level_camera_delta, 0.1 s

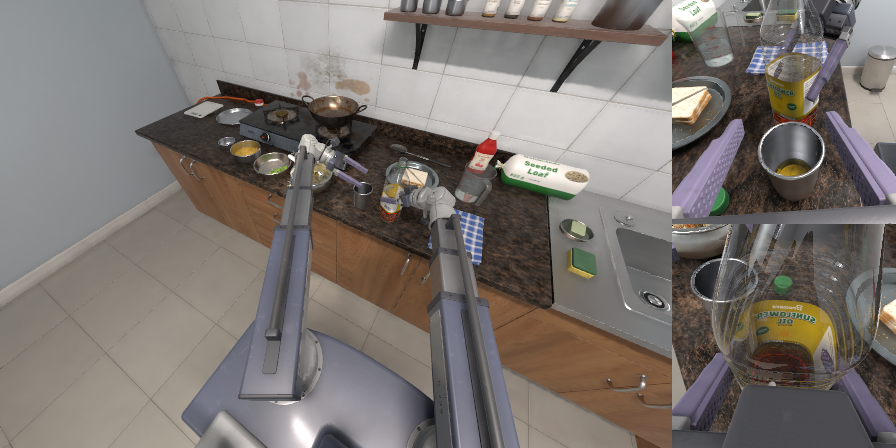R 221 600 645, -36 60 71, 89 0 45, 74. L 100 553 703, 86 40 -30, -33 0 -94, 80. Camera 1564, 0 77 64, 100 0 0

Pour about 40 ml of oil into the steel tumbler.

R500500500500500500506 L500500500
